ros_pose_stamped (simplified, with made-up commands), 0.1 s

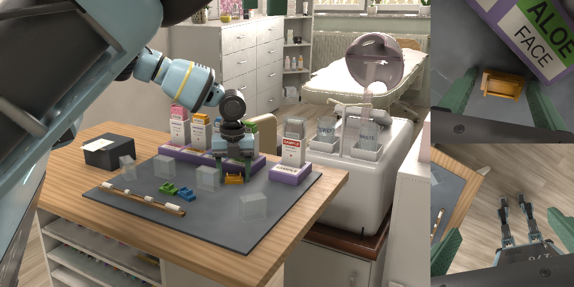R 431 33 506, 0 0 -100, 0 -100 0, 110. L 492 530 23, 0 0 -100, 98 -18 0, 64. Base. Camera 288 -479 534, 14 92 -37, 99 -17 -4
right_pose: {position: {x: 0.4308, y: 0.0325, z: 0.5063}, orientation: {x: -1.000, y: 0.000, z: -0.001, w: 0.000}}
right_gripper: {position: 0.1100}
left_pose: {position: {x: 0.4918, y: 0.5301, z: 0.0227}, orientation: {x: 0.767, y: 0.642, z: 0.002, w: 0.000}}
left_gripper: {position: 0.0641}
base: {forward: 0.0000, left: 0.0000, turn_left: 0.000}

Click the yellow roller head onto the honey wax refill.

right_pose: {position: {x: 0.4309, y: 0.0325, z: 0.5061}, orientation: {x: -1.000, y: 0.000, z: -0.001, w: 0.000}}
left_pose: {position: {x: 0.4917, y: 0.5302, z: 0.0230}, orientation: {x: 0.764, y: 0.645, z: 0.002, w: 0.000}}
left_gripper: {position: 0.0417}
base: {forward: 0.0000, left: 0.0001, turn_left: 0.000}
